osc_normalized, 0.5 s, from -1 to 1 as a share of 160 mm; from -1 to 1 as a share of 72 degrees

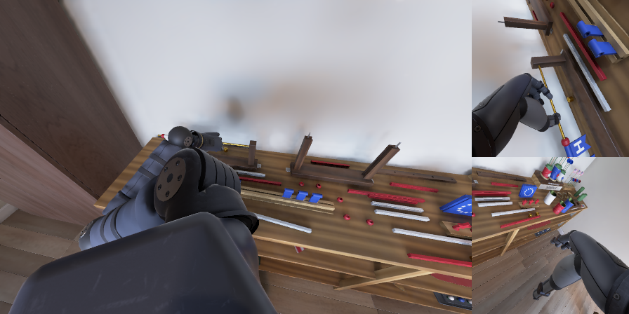R 511 -201 1177, 0 0 -100, 100 0 0, 96, tips 15 -12 123, 21 106 124, 4 106 125, -13 107 122, -28 104 102. L 156 597 1011, 6 68 -73, -97 22 12, 19, tips 15 -23 124, 15 -71 125, 6 -44 74, -10 -40 66, -21 -39 60. Base. Head 70 46. Camera 77 76 1488, 24 65 -72, 94 -34 0

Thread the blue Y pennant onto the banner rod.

[0.000, 0.000, 0.000, 0.000, 0.000, 0.000, -1.00, 0.000, 0.000, 0.000, 0.000, 0.000, 0.000, 0.000, 0.000, 0.000, 0.000, 0.000, 0.000, 0.000, 0.000, 0.000, 0.582, -0.615, -0.085, -0.108, -0.025, -0.452, 0.60, 0.000, 0.000, 0.000, 0.000, 0.000, 0.000, 0.000, 0.000, 0.000, 0.000, 0.000, 0.000, 0.000, 0.000, 0.000, 0.000, 0.000, 0.000, 0.000, 0.000]
